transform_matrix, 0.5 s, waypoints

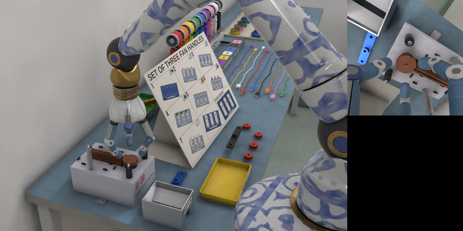R 550 13 134, -1 -1 -100, 98 21 -1, 47, tips 0 -32 147, 27 15 147, -27 16 147. Base. Camera -33 666 714, 50 -72 -49, -82 -57 0
matrix: -0.213 0.977 -0.009 0.550 0.977 0.213 -0.005 0.013 -0.003 -0.010 -1.000 0.134; gripper: 0.047; thumb: 0.000 -0.032 0.147; index: 0.027 0.015 0.147; middle: -0.027 0.016 0.147
base: 0.000 0.000 0.000

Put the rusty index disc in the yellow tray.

matrix: -0.213 0.977 -0.002 0.554 0.977 0.213 -0.006 0.013 -0.005 -0.003 -1.000 0.127; gripper: 0.048; thumb: 0.000 -0.032 0.146; index: 0.028 0.016 0.147; middle: -0.028 0.016 0.147
